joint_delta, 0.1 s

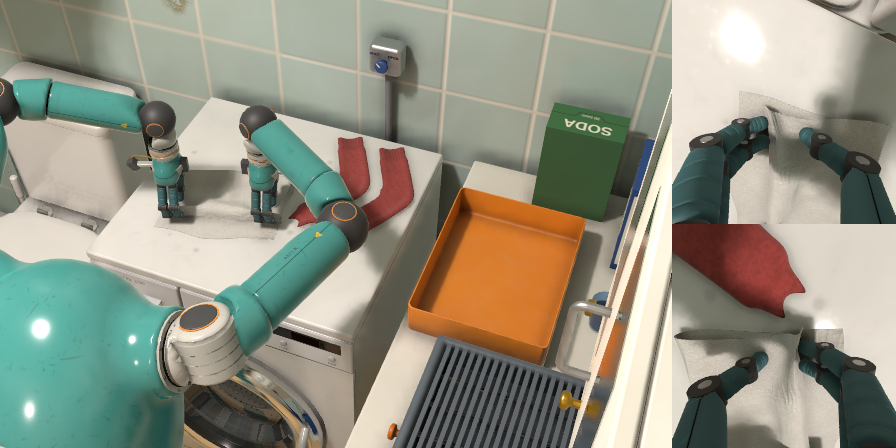R joints 106 46 -65 84 87 -96 -131, 567 -94 870, 0 0 -100, -98 -19 0, 32, tips 0 -26 145, 12 23 147, -12 24 146. L joints 128 55 -98 100 -75 74 84, 512 97 871, 0 0 -100, 96 28 0, 32, tips 0 26 145, 12 -25 146, -12 -23 146. Torso joints 384. Base. Camera -564 -744 2181, 63 28 -72, 37 -93 -3

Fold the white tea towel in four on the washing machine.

R500500500500500500500492t500504500i500495500m500496500 L500500500500500500500492t500496500i500504500m500505500 B500500500
